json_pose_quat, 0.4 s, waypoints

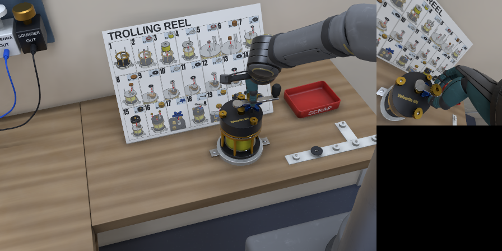R 488 65 995, -2 1 -100, 95 -30 -2, 31, tips 13 18 104, 20 61 105, 5 61 105. Base. Camera -220 350 1658, 70 -12 -70, -23 -97 -6
{"arm": {"position": [0.488, 0.065, 0.995], "rotation": [0.010, -0.807, -0.590, 0.004], "gripper": 0.031, "thumb": [0.013, 0.018, 0.104], "index": [0.020, 0.061, 0.105], "middle": [0.005, 0.061, 0.105]}, "base": [0.000, 0.000, 0.000]}

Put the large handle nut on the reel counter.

{"arm": {"position": [0.491, 0.064, 0.998], "rotation": [0.000, -0.994, -0.109, -0.001], "thumb": [0.012, 0.017, 0.104], "index": [0.020, 0.060, 0.105], "middle": [0.005, 0.060, 0.105]}}
